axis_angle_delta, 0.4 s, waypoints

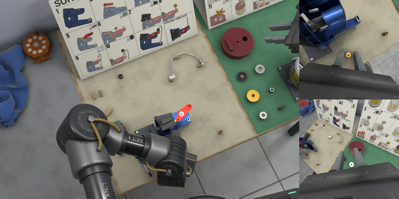R 569 -332 213, 50 50 -71, 71 -71 0, 30. L 387 17 17, 39 -31 -87, -62 -79 0, 29. Base. Camera 152 192 1372, 29 -10 -95, -36 -93 -1

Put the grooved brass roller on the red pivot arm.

left position: 0.0 0.0 0.0; gripper: 0.8
base: 0.0 0.0 0.0
